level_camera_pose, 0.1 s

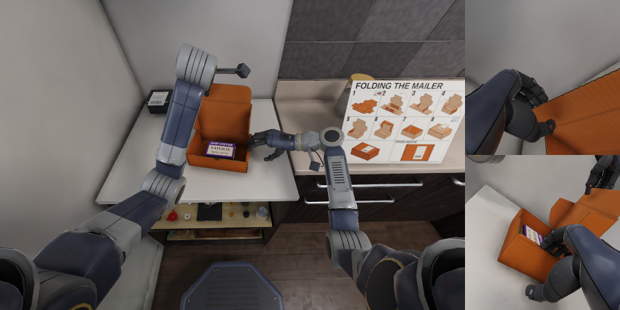R 98 494 409, -53 83 15, -81 -55 21, 67, tips 15 7 125, 21 88 125, 4 90 125, -12 87 122, -27 89 109. L -86 295 528, -11 91 40, 8 41 -91, 31, tips 15 -24 125, 21 -69 125, 4 -70 125, -12 -69 122, -28 -72 109. Base. Camera 554, 0 78 63, 100 0 0
R524623352447583515419445521067t500500500i500500500m500500500r500500500l500500500 L478574382489591540508541409031t500500500i500500500m500500500r500500500l500500500 B500500500

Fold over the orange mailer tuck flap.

R524625352449585513418447522051i500497500m499491501
